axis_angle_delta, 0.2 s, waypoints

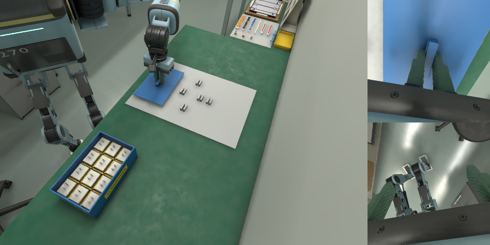R 280 -298 257, 0 0 -100, -26 -97 0, 110. L 313 429 33, 0 0 -100, -76 -65 0, 13. Base. Camera 965 197 682, -51 29 -81, 43 90 5

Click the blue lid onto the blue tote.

right position: 0.0 0.0 0.0; rotation: -0.27 0.10 0.96 0.6
left position: 0.0 0.0 3.5; rotation: -0.03 -0.08 -1.00 0.5; gripper: 0.0
base: 0.0 0.0 0.0
